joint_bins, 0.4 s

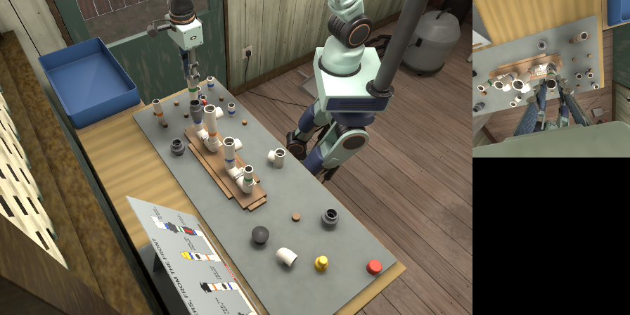R joints -23 26 -2 81 1 73 -15, 527 200 288, 0 1 -100, 59 -81 0, 25. Torso joints 415. Base. Camera 362 1001 926, 3 -61 -79, -100 -3 -1

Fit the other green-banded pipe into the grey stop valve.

128 133 128 134 128 119 130 0 128 128 128 128
